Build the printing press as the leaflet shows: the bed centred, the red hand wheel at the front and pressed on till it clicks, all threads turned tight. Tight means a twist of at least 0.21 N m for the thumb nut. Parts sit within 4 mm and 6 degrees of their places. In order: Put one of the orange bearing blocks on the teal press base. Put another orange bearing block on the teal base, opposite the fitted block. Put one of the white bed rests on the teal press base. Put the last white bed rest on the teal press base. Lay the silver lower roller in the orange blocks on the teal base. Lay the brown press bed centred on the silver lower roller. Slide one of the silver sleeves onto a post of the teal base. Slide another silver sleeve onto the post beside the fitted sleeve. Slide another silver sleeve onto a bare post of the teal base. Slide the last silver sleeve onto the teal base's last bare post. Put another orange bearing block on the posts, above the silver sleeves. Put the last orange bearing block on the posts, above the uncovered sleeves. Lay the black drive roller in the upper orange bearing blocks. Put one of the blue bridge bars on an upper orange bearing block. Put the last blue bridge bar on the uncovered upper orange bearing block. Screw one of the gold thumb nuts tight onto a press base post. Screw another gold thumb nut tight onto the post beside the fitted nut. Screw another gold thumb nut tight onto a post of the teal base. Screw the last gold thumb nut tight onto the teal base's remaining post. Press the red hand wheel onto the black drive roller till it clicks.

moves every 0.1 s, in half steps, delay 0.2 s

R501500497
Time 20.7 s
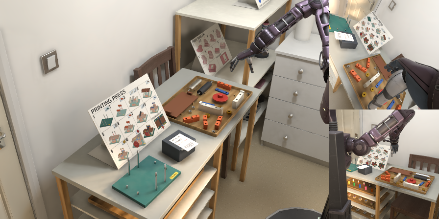C533 R597710663500600500402500518081t513490603i518589604m503590605r489590602l476588586e675629668

hold
Ri501500500r500491501l500498501
Rm501500500r500464495l502480506
Ri502500500m502500500r502446473l505455497
Rr502455456l506448474
Rl504465460
Rr501496480
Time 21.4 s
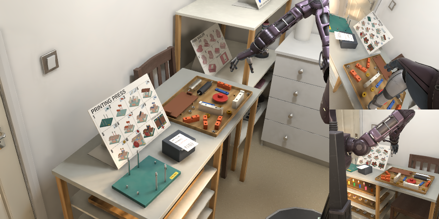C533 R597710663500600500402500518081t513490603i519589604m505590605r490544589l479556590e675629668

Rl500499487
Rr500500498l501500498
R500498500r500501496l500501497
R502498511499506503500r500501497l500501497
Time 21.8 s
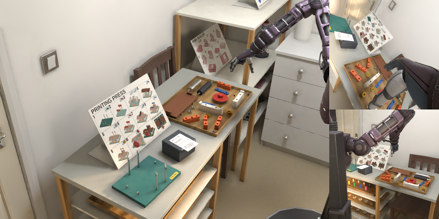C533 R597710663500600500402500518081t513489603i520589604m505590605r492533559l482532553e675629668

R505496527496514505500
R512496549494524509500r500500499
R518498571490532511500
R525502586487540513500e558546532
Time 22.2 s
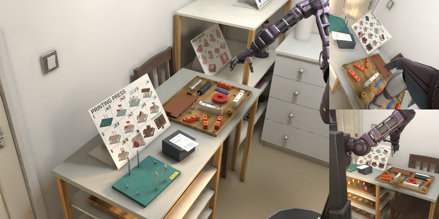C533 R597710666499600499402499522081t513489603i520589604m505590605r492534556l482533550e676630669

R530514594483548515500e564562538
R534530596479552515500e563580541
R535550594475556516500e555594539
R530572582469556515500e547608537
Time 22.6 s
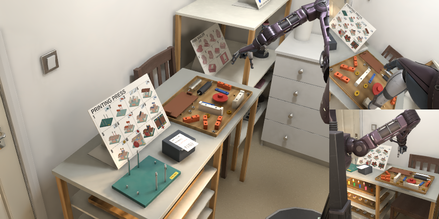C533 R601710681489599492411494546081t513489603i520589604m505590605r492534556l482533550e687638675

R520594563465554512500e533620534
R503612538463550509500e507634531
R480624513464544506500e483634525
R453626485464538503500
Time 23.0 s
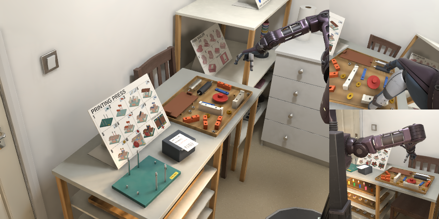C533 R606723697474594478434499575081t513489603i520589604m505590605r492534556l482533550e696657682

R427620458469530500500e430622508
R406608436475522497500e405606498
R388584422485514498500e385582489
R379558415493510497500e377556480
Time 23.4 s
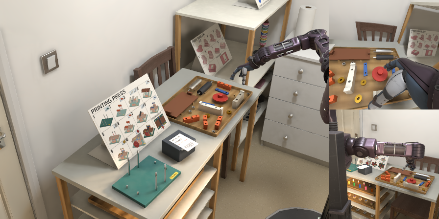C533 R599747696465587464455518588081t513489603i520589604m505590605r492534556l482533550e689682686

R376530415502506499500e370532473
R377508416509502499500e370512466
R387494424513502499500e376492460
R399482433518502498500e385478456
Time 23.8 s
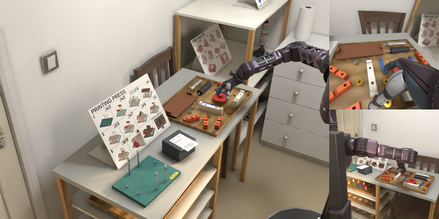C533 R576759680464584461462525589081t513489603i520589604m505590605r492534556l482533550e666694682

R411468447521502499500e399466455
R424458460522502501500e413464455
R434452470523502502500e429462457
R447454479521502503500e447468465
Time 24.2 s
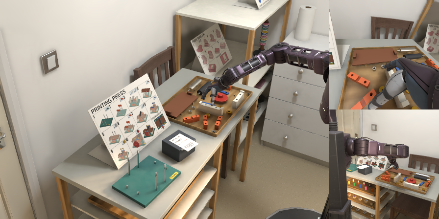C533 R556757667464588470463516592081t513489603i520589604m505590605r492534556l482533550e643691673

R463462486517502504500e465474475
R479474492510502505500e479482485
R491486496
hold
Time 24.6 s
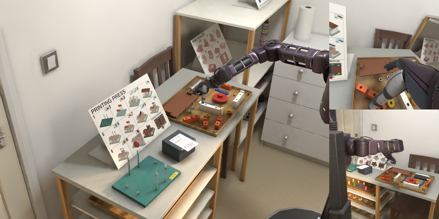C533 R545749663462591483464503593081t513489603i520589604m505590605r492534556l482533550e632685666

hold
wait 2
R502498496
R504498495
hold
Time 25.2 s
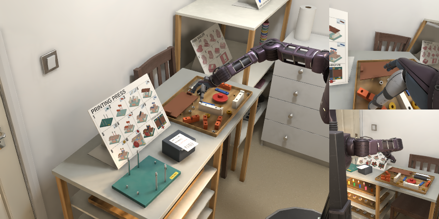C533 R543747663460590485465500594081t513489603i520589604m505590605r492534556l482533550e631683665

hold
hold
R492500503
R485508507t500505501i500493501m500494500
R487538506t500512501i500485501m500488500
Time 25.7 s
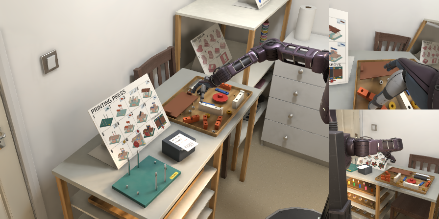C533 R544747663460590485465500594081t513489603i520589604m505590605r492534556l482533550e631683665

R496568500502500499500t500512501m500488500
R508586495t500513500i500489500m500488500
R514586492t500512500i500489500m500488500e493546481
R514574492t500512500i500488500m500488500e494538483
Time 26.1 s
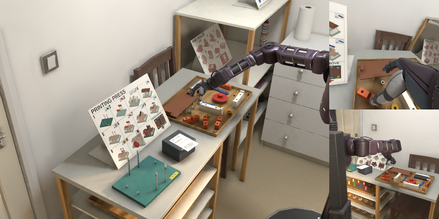C533 R541754664461591485465500594066t513499605i520576605m505580605r492534556l482533550e629688663

R509560492t500512500i500490500m500488500
R507542496t501513499i500495499m500495499r500500499l500500499
R503526498t500502500i500498500m500496500r499500500l501500500
Rt500505499i500496499m500496499r500500499
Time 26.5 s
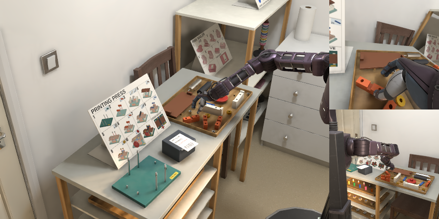C533 R543769663461591485465500594039t513513605i520563605m505566605r492534556l482533550e627696659

R501502497t501519495i499488498m500488497r500500498l500500499
Rt500507499i500497500m500497500r501500500l500501500
Rt500495501i500504501m500503501r500500501l500500501
Rm500506502l500500501
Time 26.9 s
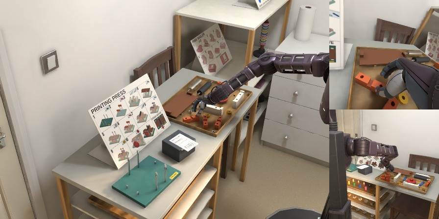C533 R544772663461591485465500594023t513522603i520557604m505559604r492534555l482533550e627698658

hold
hold
R503504498
R503512498
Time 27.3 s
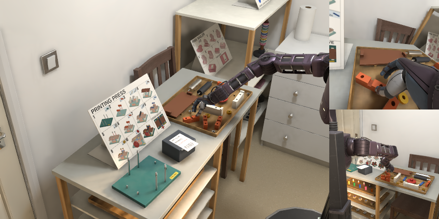C533 R544772663461591485465500594029t513519604i520561605m505561605r492534555l482533550e627698658

R503524498
R501530497
R501528497
R501522497t500505500i500495500m500495500
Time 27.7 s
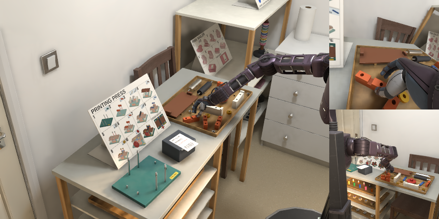C533 R544775663461591485465500594031t513518604i520561605m505561605r492534556l482533550e627701656

R502514499
R503510498t500505500i500495500m500495500
Rt500505500i500494500m500495500
Rm500495500
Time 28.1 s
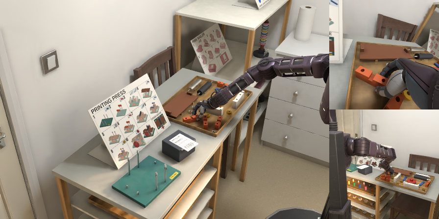C533 R544780663461591485465500594023t513521604i520557605m505557605r492534556l482533550e626704654

R501498497t500504500
Rt500505499i500498499m500498499r500500499
Rt501513496i499495498m500496497r500500498l501500498
Rt501518494i499492497m500493496
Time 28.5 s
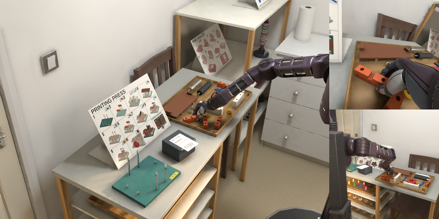C533 R544780663461591485465500594017t513523605i520553606m505553606r492534556l482533550e626704654

Rr500500497
Rt501517494i499490497m499491497l501500498
Rr500500498
Rr500500498l500500498
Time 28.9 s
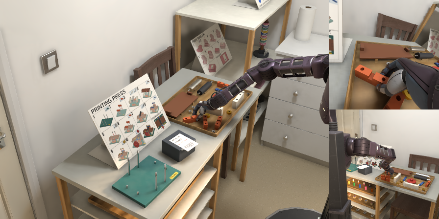C533 R544780663461591485465500594015t513526604i520553605m505553605r492534552l483533547e626704654

Rt502517494r500500498l500500498
R500496500
Rr500500498l500500498
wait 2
R502482496r500501499l500501499
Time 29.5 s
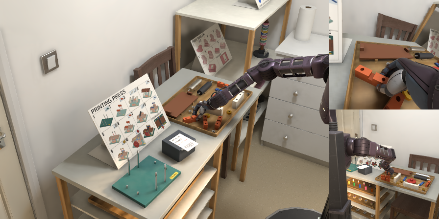C533 R544780663461591485465500594015t513525604i520553605m505553605r492533550l482533545e626704654

R502464492
R501434483501496502500e506452529
R502414468501490502500e511438536
R501398457498486501500r500501499l500501499e514432538
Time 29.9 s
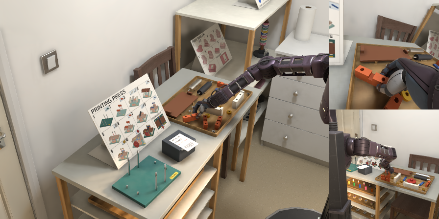C533 R544776662461591485465500594015t513525604i520553605m505553605r492534548l482534544e627702656

R504396446498482501500e510438531
R502396440498480501500
R502398435498480501500
R499398434498480501500r499501499
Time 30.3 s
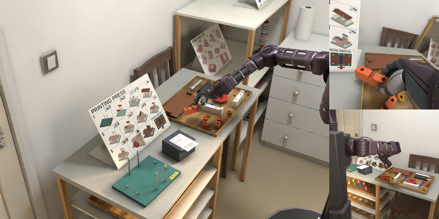C533 R544757654461590481456499590015t513525604i520553605m505553605r492535548l482535543e629690662

R499400434498480501500e505444508
R501404433498478501500
R502410435498480501500
R501428438498484501500
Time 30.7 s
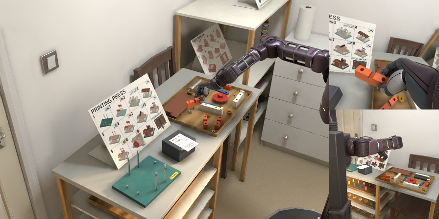C533 R544738642463590476444500583015t513525604i520553605m505553605r491536547l482535543e630680665

R500446443501488502500
R499470453500492500500
R500488467500496500500
R503498482
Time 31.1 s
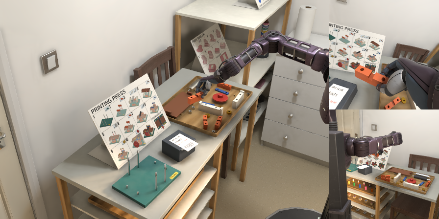C533 R544726630465590472436499577015t513525604i520553605m505553605r491536547l482535543e629673664

hold
hold
hold
B502502500
B507507498
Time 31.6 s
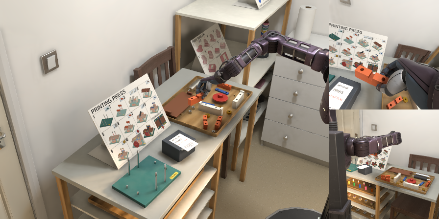C533 R545725627466590471435500576015t513525604i520553605m505553605r491536547l482535543e628672663

B514514496
B522522494
B530529492
B537535490
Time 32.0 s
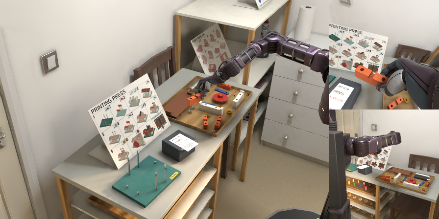C533 R541725626465589471436500577015t513525604i520553605m505553605r491536547l482535543e623672659

B542539489
R497500499 B545543488
B548546487
B550548486
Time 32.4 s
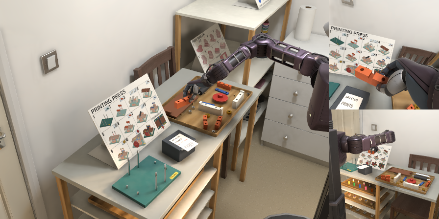C533 R527725619465589472438500578015t513525604i520553605m505553605r491536547l482535543e611672651

B550547487
B549546487
B546544487
B542541488
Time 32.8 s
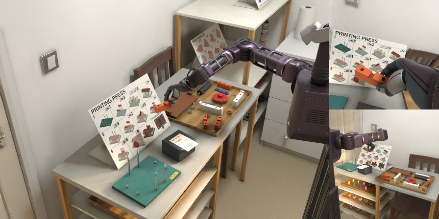C533 R504725610464590474441500581015t513525604i520553605m505553605r491536547l482535543e590672639

B538537490
B533532491
B526525493
B519518495
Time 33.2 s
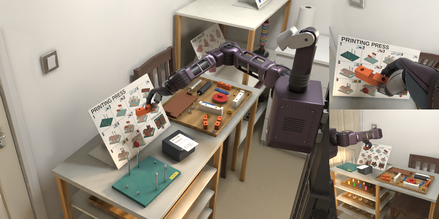C533 R485725603463590475444500583015t513525604i520553605m505553605r491536547l482535543e572672629

B511510497
hold
hold
hold
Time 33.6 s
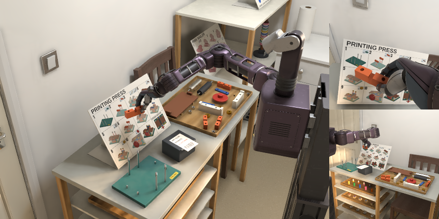C533 R475725599463590476445500584015t513525604i520553605m505553605r491536547l482535543e563672624

hold
hold
hold
hold
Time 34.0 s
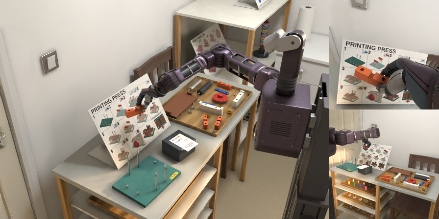C533 R476725600462589476445500584015t513525604i520553605m505553605r491536547l482535543e563672624

hold
R501500497
R501510497e500512500
R501526497e500528500
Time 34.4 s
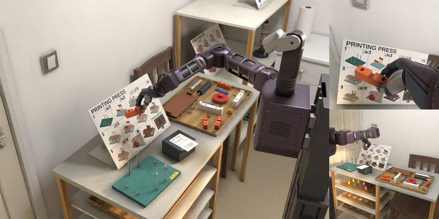C533 R475725600463590476445500584015t513525604i520553605m505553605r491536547l482535543e562672624

R502542499e500542500
R502552499e502552499
R501560497e500558500
R502556496e500558500
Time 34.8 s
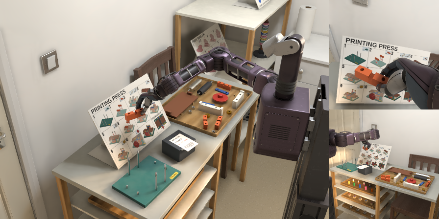C533 R475730600463590476445500584015t513525604i520553605m505553605r491536547l482535543e562677624

R502550496e500554500
R501550497e502552499
R501550497e500552500
R501548497e500552500
